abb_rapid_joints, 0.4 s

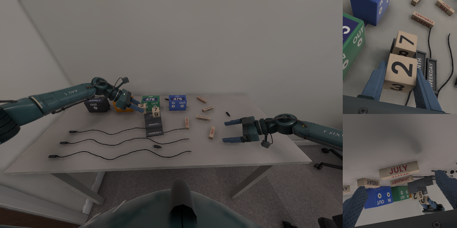R joints 75 68 -97 95 -39 40 -79, 490 -237 50, 27 77 -58, -94 34 1, 103. L joints 81 49 -89 74 -48 58 -65, 575 193 106, 15 -74 -65, -96 -26 7, 38. Torso joints 321. Base. Camera 113 6 477, 75 5 -66, 7 -100 0
T_ROB_R: MoveAbsJ [74.9,68.4,-97.3,94.6,-38.6,40.0,-79.3], vmax, fine, tool0;
T_ROB_R: g_MoveTo 102.7;
T_ROB_L: MoveAbsJ [80.5,49.4,-88.6,73.5,-48.1,58.3,-65.4], vmax, fine, tool0;
T_ROB_L: g_MoveTo 37.9;
Set_torso [321.0];
Set_base [0.0,0.0,0.0];

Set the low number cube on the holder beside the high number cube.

T_ROB_R: MoveAbsJ [75.1,68.5,-97.3,94.6,-38.6,40.1,-79.1], vmax, fine, tool0;
T_ROB_L: MoveAbsJ [77.1,48.9,-88.0,73.1,-42.2,54.3,-71.6], vmax, fine, tool0;
T_ROB_L: g_MoveTo 26.3;
Set_torso [319.9];
Set_base [-0.1,0.0,0.0];
